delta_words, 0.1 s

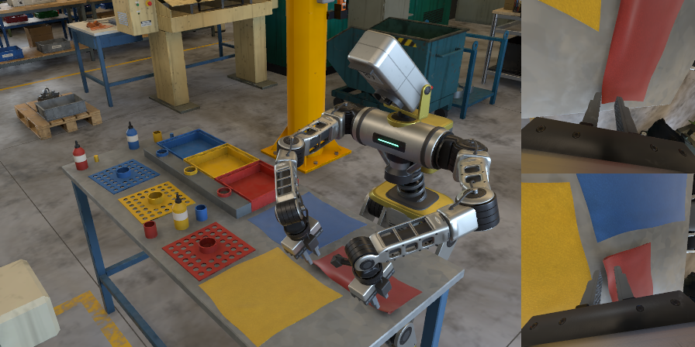R 116 857 1083, 33 91 27, 70 -42 58, 23. L 267 855 902, 32 91 27, 70 -42 58, 25. Base. Camera 904, -2 47 88, 100 4 0

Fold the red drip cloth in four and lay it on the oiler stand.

R right 1 up 19 near 3 tipnear 1 ccw 6 open 1 L right 6 up 19 near 9 tipnear 2 tipleft 2 open 3 B500500500
